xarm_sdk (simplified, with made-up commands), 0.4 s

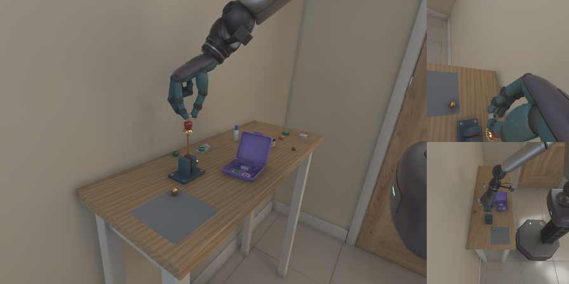R 567 91 186, 0 0 -100, 57 82 0, 6, tips 15 35 124, 24 56 126, 7 57 125, -10 40 58, -21 40 52. Base. Camera 189 494 322, 56 -75 -35, -79 -61 5
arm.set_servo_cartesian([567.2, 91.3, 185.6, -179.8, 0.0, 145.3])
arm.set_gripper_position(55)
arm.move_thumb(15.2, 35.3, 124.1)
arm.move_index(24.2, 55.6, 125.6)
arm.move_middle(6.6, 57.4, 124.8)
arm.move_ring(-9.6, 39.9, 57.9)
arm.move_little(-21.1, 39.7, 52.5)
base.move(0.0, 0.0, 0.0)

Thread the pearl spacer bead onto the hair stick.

arm.set_servo_cartesian([589.9, 67.1, 194.7, -179.8, 0.0, 145.3])
arm.set_gripper_position(0)
arm.move_thumb(16.3, 45.7, 121.0)
arm.move_index(22.8, 49.9, 123.6)
arm.move_middle(6.3, 52.5, 122.8)
arm.move_ring(-10.1, 42.4, 56.2)
arm.move_little(-21.4, 41.3, 51.0)
base.move(0.1, 0.0, 0.0)
